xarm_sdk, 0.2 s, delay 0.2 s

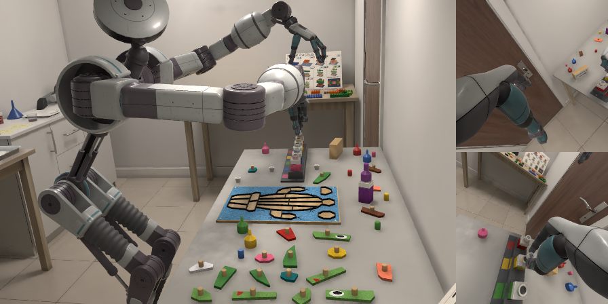R 675 273 123, 1 0 -100, 27 96 0, 4, tips 21 40 153, 24 75 155, 9 55 79. L 699 636 355, 0 0 -100, -96 30 0, 119, tips 22 14 152, 30 -130 154, 6 -130 154. Base. Camera 766 -1417 557, -21 93 -29, 98 20 -8
right.set_servo_cartesian([675.3, 272.8, 122.7, 179.9, 0.5, 164.2])
right.set_gripper_position(29)
right.move_thumb(21.1, 40.3, 152.6)
right.move_index(24.4, 74.8, 154.7)
right.move_middle(9.1, 54.9, 79.0)
left.set_servo_cartesian([698.8, 635.8, 355.2, -179.8, 0.1, -107.2])
left.set_gripper_position(850)
left.move_thumb(21.5, 13.6, 151.9)
left.move_index(29.9, -129.6, 153.6)
left.move_middle(5.8, -130.2, 154.5)
base.move(0.0, 0.0, 0.0)

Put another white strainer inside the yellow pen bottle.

right.set_servo_cartesian([674.5, 272.5, 119.7, 179.1, 0.1, 163.7])
right.set_gripper_position(0)
right.move_thumb(23.1, 50.3, 150.6)
right.move_index(25.3, 64.8, 151.6)
right.move_middle(9.1, 55.9, 78.1)
left.set_servo_cartesian([698.4, 636.0, 355.4, -179.8, 0.1, -107.2])
base.move(-0.1, -0.1, 0.0)
